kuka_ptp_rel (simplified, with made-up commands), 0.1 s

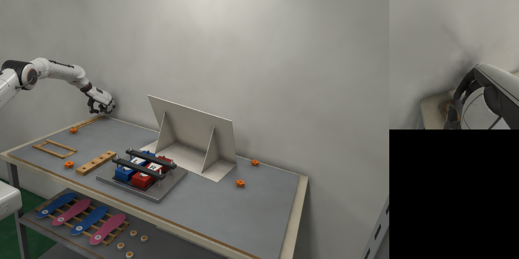R joints -18 63 45 -51 56 70, 913 200 34, 17 17 -97, 72 -69 0, 12, tips 24 43 154, 24 91 157, 9 62 105, -14 57 93, -31 56 84. Torso joints 501. Base. Camera -339 -911 683, 85 36 -39, 43 -90 11

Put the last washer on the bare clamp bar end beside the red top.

PTP_REL {A1 0.00, A2 0.03, A3 0.18, A4 -0.06, A5 -0.21, A6 0.24}
GRIP(11.8)
